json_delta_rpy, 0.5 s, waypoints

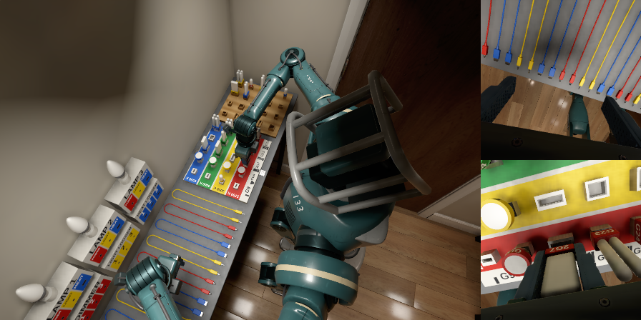R 330 -207 70, -1 1 -100, -11 -99 0, 35. L 394 314 234, 0 0 -100, 0 -100 0, 110. Base. Camera 169 322 1045, 16 -46 -87, -96 -27 -4

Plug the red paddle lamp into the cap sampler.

{"right": {"position": {"x": 0.0, "y": -0.4, "z": -7.4}, "grip": 0.00}, "left": {"position": {"x": -0.1, "y": 0.0, "z": 0.1}}, "base": {"forward": 0.0, "left": 0.1, "turn_left": 0.0}}
